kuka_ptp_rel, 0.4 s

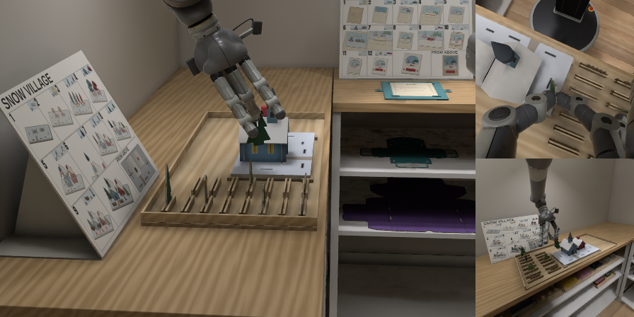R joints -36 64 -52 73 -107 -110 90, 604 62 150, -45 -8 -89, -30 95 6, 0, tips 0 -10 175, 30 108 170, 0 9 177, -30 102 174. Torso joints 799. Base. Camera 524 1552 531, 7 -95 -31, -100 -7 -2

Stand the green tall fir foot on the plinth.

PTP_REL {A1 4.35, A2 0.92, A3 2.03, A4 2.48, A5 4.75, A6 0.86, A7 8.83}
